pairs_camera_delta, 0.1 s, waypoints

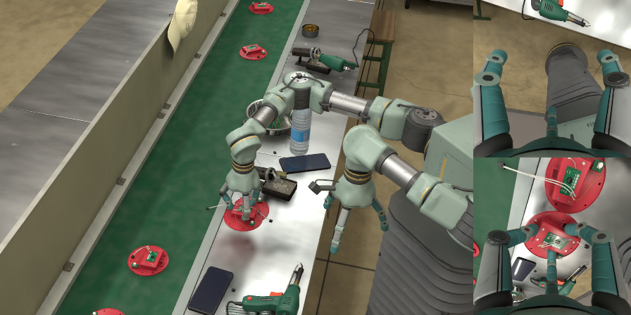R 17 146 1928, -1 79 61, 95 20 -25, 49, tips 0 -32 146, 28 15 146, -29 16 146. L 258 157 1557, -2 78 63, -50 -55 67, 142, tips 0 82 147, 71 -41 147, -71 -41 147. Camera 1402, 2 -78 -63

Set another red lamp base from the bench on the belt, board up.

R: position x=-32 y=-6 z=+5 rotation rx=-0.2 ry=+8.0 rz=+6.3 grip=-14 thumb thumb_x=+0 thumb_y=+11 thumb_z=-4 index index_x=-14 index_y=-7 index_z=-4 middle middle_x=+16 middle_y=-8 middle_z=-5 | L: position x=+0 y=+0 z=+0 rotation rx=+0.0 ry=-0.1 rz=+0.1
